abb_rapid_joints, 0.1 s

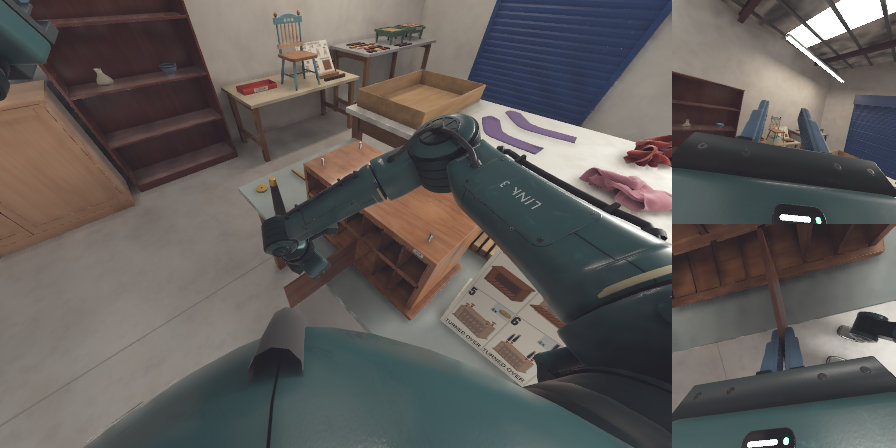R joints 89 1 -122 88 77 -80 153, 434 -39 138, 21 -37 -91, -87 -49 0, 5. L joints 71 68 -53 129 -12 -50 86, 521 260 667, 89 -9 45, -10 -100 0, 42. Torso joints 383. Base. Head -11 47. Camera 108 -15 650, 67 -12 -73, -18 -98 0
T_ROB_R: MoveAbsJ [89.2,0.9,-121.5,88.3,77.1,-80.4,153.1], vmax, fine, tool0;
T_ROB_R: g_MoveTo 5.2;
T_ROB_L: MoveAbsJ [71.4,68.1,-52.5,128.7,-11.7,-49.7,85.8], vmax, fine, tool0;
T_ROB_L: g_MoveTo 41.9;
Set_torso [382.7];
Set_base [0.0,0.0,0.0];
Set_head [-10.6,47.2];

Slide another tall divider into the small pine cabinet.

T_ROB_R: MoveAbsJ [88.9,1.4,-121.8,88.0,76.8,-80.2,153.1], vmax, fine, tool0;
T_ROB_R: g_MoveTo 0.0;
